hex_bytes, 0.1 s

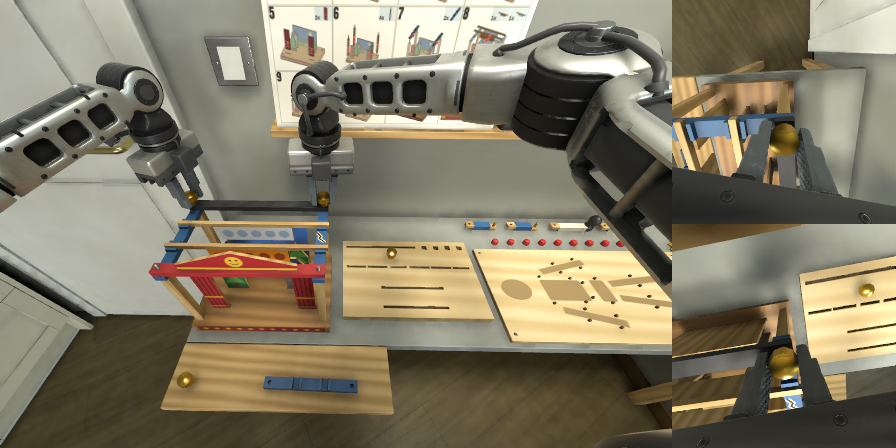R -26 350 398, 0 100 0, 100 0 4, 26. L -297 351 402, 1 100 0, 29 0 96, 26. Base. Head -7 47. Camera 592, 0 73 68, 100 0 0

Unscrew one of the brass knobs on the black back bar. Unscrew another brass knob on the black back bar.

8008008007FF80256FD1E80080080080280B561D1F800800800800800
